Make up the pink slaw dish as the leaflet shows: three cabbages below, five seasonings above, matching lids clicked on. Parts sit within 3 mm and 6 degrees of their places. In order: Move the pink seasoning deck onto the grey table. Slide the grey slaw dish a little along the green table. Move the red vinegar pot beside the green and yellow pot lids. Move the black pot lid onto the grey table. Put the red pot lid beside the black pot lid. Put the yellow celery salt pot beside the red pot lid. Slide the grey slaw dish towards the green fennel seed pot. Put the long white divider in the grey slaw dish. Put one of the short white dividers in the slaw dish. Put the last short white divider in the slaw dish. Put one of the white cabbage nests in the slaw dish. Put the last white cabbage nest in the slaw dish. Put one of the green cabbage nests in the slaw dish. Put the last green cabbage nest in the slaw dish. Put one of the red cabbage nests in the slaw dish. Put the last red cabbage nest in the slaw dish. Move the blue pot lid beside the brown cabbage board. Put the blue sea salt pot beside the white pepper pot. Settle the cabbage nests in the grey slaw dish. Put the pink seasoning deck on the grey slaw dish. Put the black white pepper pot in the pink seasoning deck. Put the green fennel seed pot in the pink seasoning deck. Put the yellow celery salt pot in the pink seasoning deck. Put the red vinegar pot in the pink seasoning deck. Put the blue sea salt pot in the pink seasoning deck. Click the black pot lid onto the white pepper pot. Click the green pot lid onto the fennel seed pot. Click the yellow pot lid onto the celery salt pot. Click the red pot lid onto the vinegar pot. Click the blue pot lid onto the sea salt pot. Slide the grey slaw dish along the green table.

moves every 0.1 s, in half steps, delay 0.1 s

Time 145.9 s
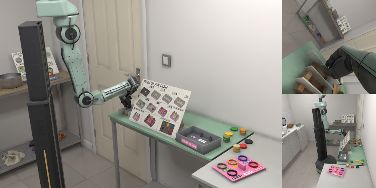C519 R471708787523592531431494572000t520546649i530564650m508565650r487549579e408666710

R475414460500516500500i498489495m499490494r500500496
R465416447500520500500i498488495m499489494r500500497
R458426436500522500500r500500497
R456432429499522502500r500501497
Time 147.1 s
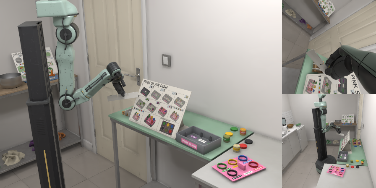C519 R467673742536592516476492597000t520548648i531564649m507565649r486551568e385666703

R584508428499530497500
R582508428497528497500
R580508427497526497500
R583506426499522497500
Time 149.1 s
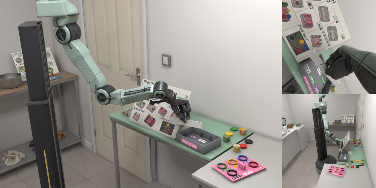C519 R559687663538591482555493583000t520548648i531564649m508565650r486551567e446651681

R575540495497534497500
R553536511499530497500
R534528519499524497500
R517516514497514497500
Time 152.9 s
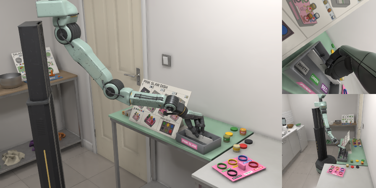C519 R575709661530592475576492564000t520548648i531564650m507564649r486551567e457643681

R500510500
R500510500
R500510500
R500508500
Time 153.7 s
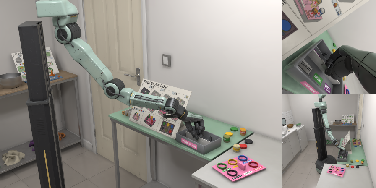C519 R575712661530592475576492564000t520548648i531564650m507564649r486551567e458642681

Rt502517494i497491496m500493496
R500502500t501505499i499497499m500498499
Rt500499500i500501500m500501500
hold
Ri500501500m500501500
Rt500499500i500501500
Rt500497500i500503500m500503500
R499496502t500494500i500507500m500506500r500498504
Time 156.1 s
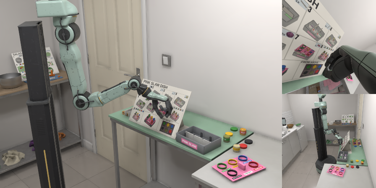C519 R526688690519597484598481504013t520540649i531572650m508572650r487549580e407666702

R428494580509528499500
R431494579509528497500
R436498574509526497500
R440498569509524497500
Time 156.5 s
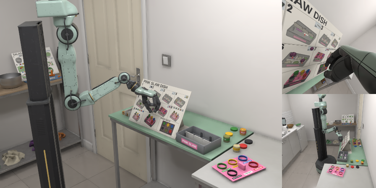C519 R511687708519597486596479481013t520540649i531572650m508572650r487549580e392667703

R441498567509522497500
R443498568509520497500
R443500566509520497500
R443502566509518497500
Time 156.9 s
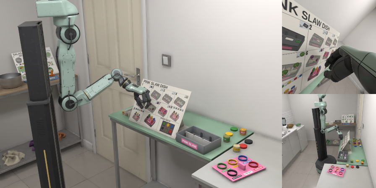C519 R498686723521597489590477463013t520540649i531572650m508572650r487549580e386666699

R441502565508518496500
R441504565508516496500
R441506567510514495500
R440508569510514495500
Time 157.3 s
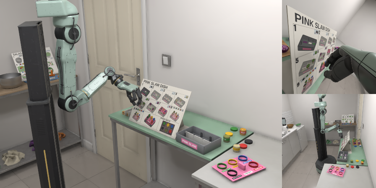C519 R485686738525597492583474450013t520540649i531572650m508572650r487549580e387666695

R439510571511512493500
R442514576511512493500
R450522585509514490500
R460530592510516489500
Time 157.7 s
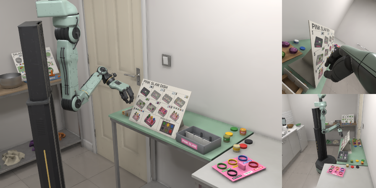C519 R473688754532595496575472439013t520540649i531572650m508572650r487549580e392666696

R475536597510518489500
R492540596510520489500
R502536580507518492500
R503526556504514495500
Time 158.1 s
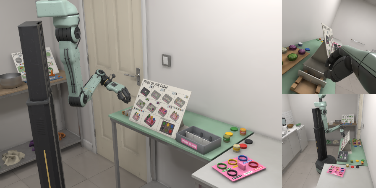C519 R469696774542591497561469427013t520540649i531572650m508572650r487549580e398667712

R502514532503508497500
R501504511
hold
hold
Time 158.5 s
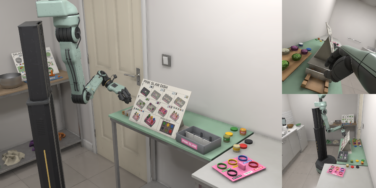C519 R470699780544590496556468424013t520540649i531572650m508572650r487549580e401665721

hold
hold
hold
R507518492
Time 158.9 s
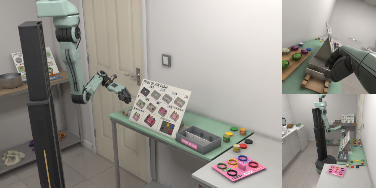C519 R470699780544590496557469424013t520540649i531572650m508572650r487549580e401665721

R513534485
R513544485
R507546490
R504542493
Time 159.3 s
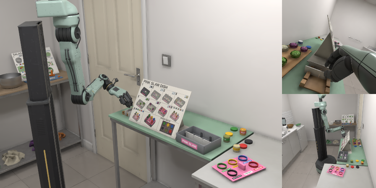C519 R472707778544590496557469424013t520540649i531572650m508572650r487549580e401666719

R501532496
R501518498
R500506500
hold
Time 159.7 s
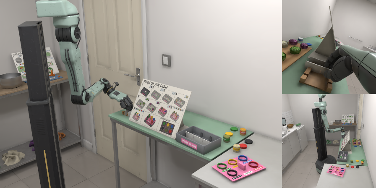C519 R473712777544590496557469424013t520540649i531572650m508572650r487549580e401666718

hold
Rt500503500i500497500m500497500
Rt500505500i500495500m500496500
Rt500505500m500495500
Rt500505500i499495500m500495500
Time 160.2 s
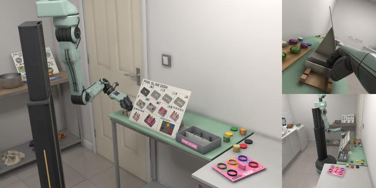C519 R473712777544590496557469424006t520543649i531568650m508569650r487549580e401666718

Rt500504500i500495500m500495500
Rt499500500i500495500m500495500
Rt500505498i499498499m500498499
Rt502516494i498495497m500495496r500500497
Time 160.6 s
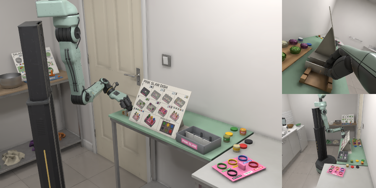C519 R472712777544590496557469424001t519544649i531564651m508564650r487549580e401666718

Rt503525490i497491495m499492494r500500496
Rt503525490i498490495m499490494
R499486502i498489496r500500497
R497464503r500500497
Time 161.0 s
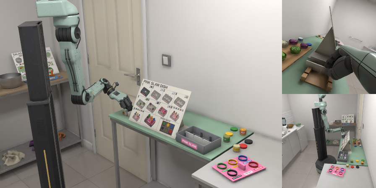C519 R473712777544590496557469424000t519548648i531565649m508565649r487549576e401666718

R499438504502494501500t503522491r500500497
R504414501502486501500i497489495r500501497
R509398497503480499500r500501497
R513396494503474499500
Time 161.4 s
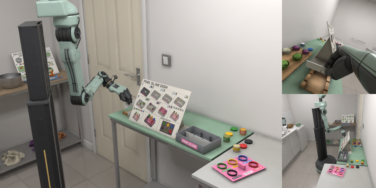C519 R473696778543590500563470428000t519548648i530564649m508565649r487549572e400666716

R516396490503472499500r500501497
R518396491503474497500
R520396492503478497500
R520396490503482499500r500501498
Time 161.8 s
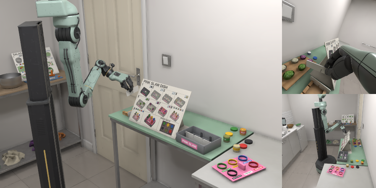C519 R476673776542590511576472441000t519548648i530564649m508565649r487550569e399667711

R521398488503486499500
R526400483503490499500
R536406474503496499500
R546418460502502501500
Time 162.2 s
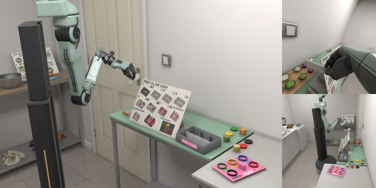C519 R483648772541590518581473448000t519548648i530564649m508565649r487551567e404665719

R555436446502508501500
R563460434504512501500
R565478422504516501500
R562488417502518501500
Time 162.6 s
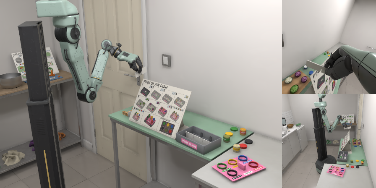C519 R494638760540590517578476443000t519548648i530564649m508565649r487551567e411664723

R557496413501518503500
R552502410501518503500
R548506408502518501500
R547506406502518501500
